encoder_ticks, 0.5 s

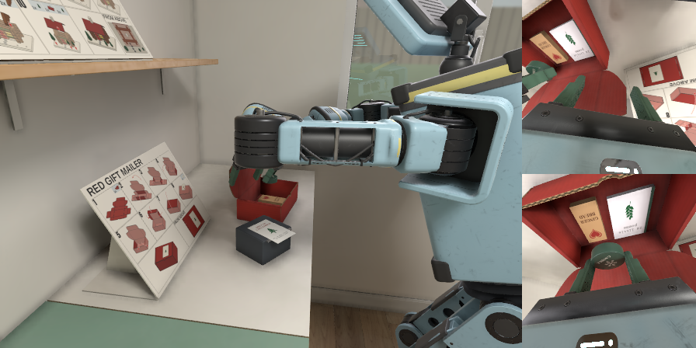R joints 102 12 -91 78 59 -67 55, 619 10 120, 46 15 -88, -31 95 0, 53. L joints 112 43 -97 103 -113 65 -129, 587 183 168, 46 -11 -88, 26 97 1, 82. Torso joints 450. Base. Camera -56 930 535, 58 -74 -34, -79 -62 2
3211,2182,1007,2939,2715,1284,2669,53,3325,2535,942,3219,760,2784,584,82,450,0,0,2048

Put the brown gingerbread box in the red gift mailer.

3206,2095,1001,2889,2690,1281,2714,45,3323,2553,942,3213,777,2772,545,82,450,0,0,2048
